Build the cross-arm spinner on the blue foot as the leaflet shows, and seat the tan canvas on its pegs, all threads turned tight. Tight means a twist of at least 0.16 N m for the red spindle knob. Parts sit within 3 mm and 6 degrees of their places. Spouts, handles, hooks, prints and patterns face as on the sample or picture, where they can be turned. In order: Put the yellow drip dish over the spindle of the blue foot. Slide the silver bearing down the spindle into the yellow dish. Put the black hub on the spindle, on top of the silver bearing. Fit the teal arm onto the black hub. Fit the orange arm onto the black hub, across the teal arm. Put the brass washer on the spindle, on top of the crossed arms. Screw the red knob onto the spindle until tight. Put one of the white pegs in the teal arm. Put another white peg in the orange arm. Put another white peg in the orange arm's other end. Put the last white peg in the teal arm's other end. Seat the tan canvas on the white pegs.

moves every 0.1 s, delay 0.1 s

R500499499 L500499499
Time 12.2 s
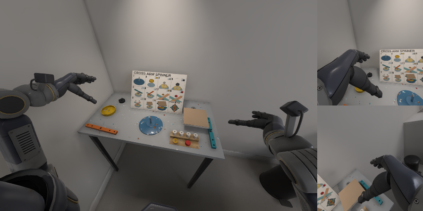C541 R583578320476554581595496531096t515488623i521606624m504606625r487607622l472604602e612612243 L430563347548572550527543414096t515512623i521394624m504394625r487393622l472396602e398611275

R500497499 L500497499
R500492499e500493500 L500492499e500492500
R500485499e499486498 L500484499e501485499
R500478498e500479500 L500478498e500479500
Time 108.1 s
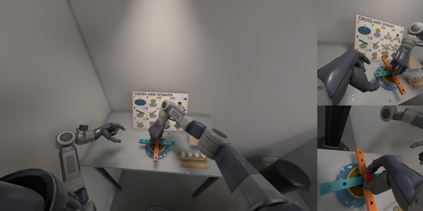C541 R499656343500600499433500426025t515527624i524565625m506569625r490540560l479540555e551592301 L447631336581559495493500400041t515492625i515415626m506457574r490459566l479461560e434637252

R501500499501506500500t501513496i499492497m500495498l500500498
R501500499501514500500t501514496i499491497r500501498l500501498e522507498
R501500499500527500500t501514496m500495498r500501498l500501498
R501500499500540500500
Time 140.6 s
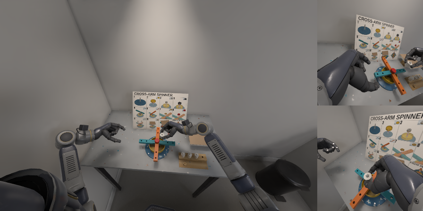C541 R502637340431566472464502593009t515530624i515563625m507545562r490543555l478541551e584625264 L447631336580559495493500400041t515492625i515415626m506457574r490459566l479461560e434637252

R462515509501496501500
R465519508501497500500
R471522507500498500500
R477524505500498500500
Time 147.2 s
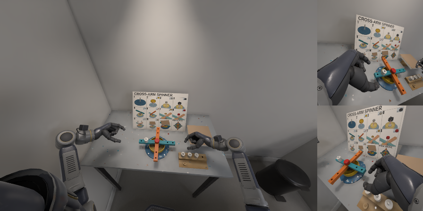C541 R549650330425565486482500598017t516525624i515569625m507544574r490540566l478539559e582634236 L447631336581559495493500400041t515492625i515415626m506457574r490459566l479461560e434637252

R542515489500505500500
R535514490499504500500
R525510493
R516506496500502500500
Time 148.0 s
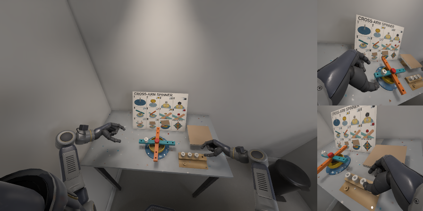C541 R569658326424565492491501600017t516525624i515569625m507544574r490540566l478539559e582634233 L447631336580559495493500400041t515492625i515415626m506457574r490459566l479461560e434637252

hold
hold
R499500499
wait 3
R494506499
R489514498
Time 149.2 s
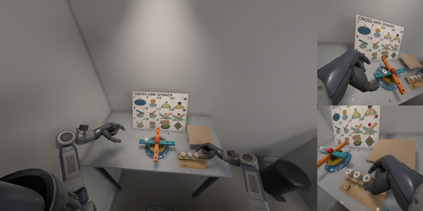C541 R562668325424565492491501600017t516525624i515569625m507544574r490540566l478539559e577636232 L447631336580559495493500400041t515492625i515415626m506457574r490459566l479461560e434637252

R497508499t500504500i500496500
R499503499i500496500
Rt500504500i500496500
Ri500496499
Rt501515496i502485495m500500498r500500498l501500498
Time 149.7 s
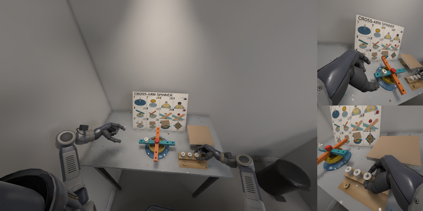C541 R561670325424565492491501600011t516528624i515565626m507544574r490540566l478539559e576636232 L447631336580559495493500400041t515492625i515415626m506457574r490459566l479461560e434637252

Rt502526490i504475489m500500497r500500497
R500498499t503529488i505473488m500500497r500500497l501500497
R500492499t502530488i505472488m500500497r500500497
R499484500500499499500t502529488m500500497r500500497l501500497
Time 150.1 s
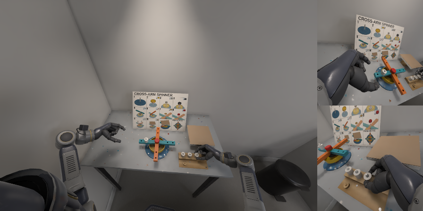C541 R561670325424565492491501600009t516530624i515563625m507544571r490540563l479539557e576636231 L447631336580559495493500400041t515492625i515415626m506457574r490459566l479461560e434637252

R496475502m500500497r500500497
R491468504500501500500m500500497r500500497l500500498
R484465508t504528489m500500497r500501497l500500498
R475465513500502500500
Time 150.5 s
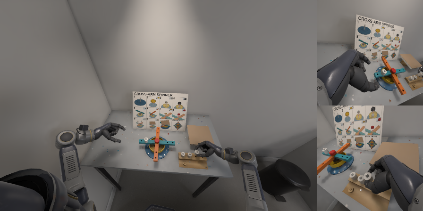C541 R558658327425565493491501600008t514531624i517564625m507544567r490540559l479539554e577636232 L447631336580559495493500400041t515492625i515415626m506457574r490459566l479461560e434637252

R467473518500503500500i503471487m500500497r500501498l500501498
R462483521500503500500e507498512
R459490523500503500500e507497514
R458494523500504501500t506528488m500501499r499501499l500501499e504497517
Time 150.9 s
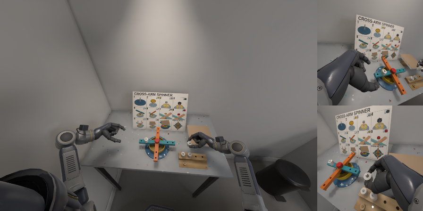C541 R546648334425566495494501600008t514531624i517564625m507544564r491541557l479540552e579635236 L447631336580559495493500400041t515492625i515415626m506457574r490459566l479461560e434637252

R457497523500504501500e502497519
R458499523501504500500e502496522
R459501522501504500500e501494524
R461502522500504500500
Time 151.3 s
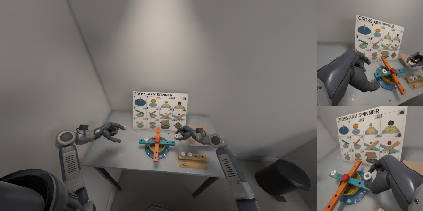C541 R525647346424565499500501600009t516531624i517564625m507545563r490542556l478541551e581633248 L447631336580559495493500400041t515492625i515415626m506457574r490459566l479461560e434637252

R462504522500504500500
R464505521501504500500
R468507518501504500500
R472508515500503500500
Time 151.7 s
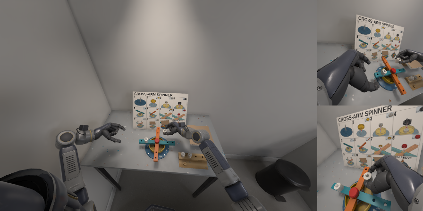C541 R508648356424565503505501600009t516531624i517564625m507545563r490542556l478541551e578630259 L447631336580559495493500400041t515492625i515415626m506457574r490459566l479461560e434637252

R481508511500502500500
R489507507
R495504502
R499501500500501500500
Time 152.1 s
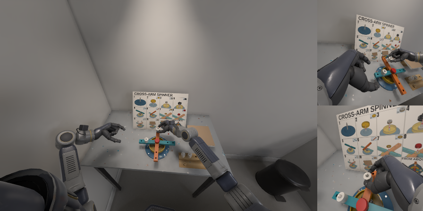C541 R500652360424565504507502600009t516531624i517564625m507545563r490542556l478541551e576629264 L447631336581559495493500400041t515492625i515415626m506457574r490459566l479461560e434637252

hold
hold
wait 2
R502499499
hold
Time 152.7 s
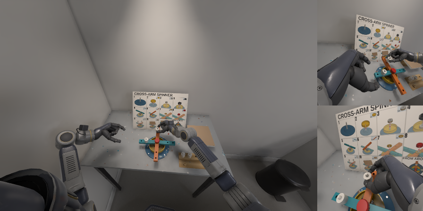C541 R500652361424565505508502600009t516531624i517564625m507545563r490542556l478541551e576629264 L447631336581559495493500400041t515492625i515415626m506457574r490459566l479461560e434637252

hold
R501499498
hold
hold
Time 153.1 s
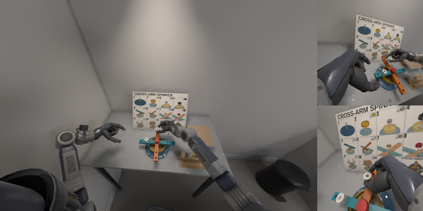C541 R500652361424565505508502600009t516531624i517564625m507545563r490542556l478541551e576629264 L447631336581559495493500400041t515492625i515415626m506457574r490459566l479461560e434637252

R501501499
R501502498
R501502498500500499500
R500502499
